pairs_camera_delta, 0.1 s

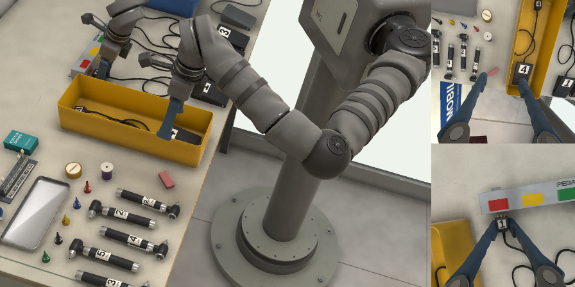R -323 -191 1558, -39 56 73, 25 -70 67, 22. L -102 -55 1260, -28 61 74, 26 -69 67, 77. Camera 1087, 13 -66 -74

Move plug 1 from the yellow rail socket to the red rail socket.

R: position x=-5 y=-2 z=+1 grip=-22 | L: position x=+0 y=+0 z=+0 rotation rx=+0.0 ry=+0.0 rz=+0.1
